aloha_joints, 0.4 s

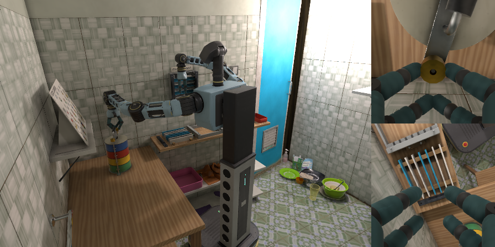R joints 118 19 -85 91 -63 103 113, 405 -19 450, -1 0 -100, -80 60 1, 22, tips 19 -19 131, 19 19 131, -19 19 131, -19 -19 131. L joints 77 45 -57 51 68 -101 -106, 581 439 256, 0 0 -100, 28 96 0, 19, tips 19 18 130, 19 -18 131, -19 -5 126, -19 5 126. Torso joints 756. Base. Camera -806 987 817, 71 -60 -37, -66 -75 -5
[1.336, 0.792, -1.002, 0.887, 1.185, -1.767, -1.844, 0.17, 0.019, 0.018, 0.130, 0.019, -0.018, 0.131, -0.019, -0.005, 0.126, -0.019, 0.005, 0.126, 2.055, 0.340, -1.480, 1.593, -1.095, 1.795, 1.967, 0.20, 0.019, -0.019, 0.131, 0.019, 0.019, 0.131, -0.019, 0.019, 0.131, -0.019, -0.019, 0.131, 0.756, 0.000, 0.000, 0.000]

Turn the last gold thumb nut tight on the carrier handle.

[1.345, 0.872, -1.093, 1.043, 1.286, -1.755, -2.725, 0.04, 0.019, 0.000, 0.123, 0.019, 0.009, 0.118, -0.019, 0.007, 0.120, -0.019, -0.007, 0.120, 2.057, 0.340, -1.478, 1.592, -1.094, 1.797, 1.967, 0.20, 0.019, -0.020, 0.131, 0.019, 0.019, 0.131, -0.019, 0.019, 0.131, -0.019, -0.020, 0.131, 0.755, 0.000, 0.000, 0.000]
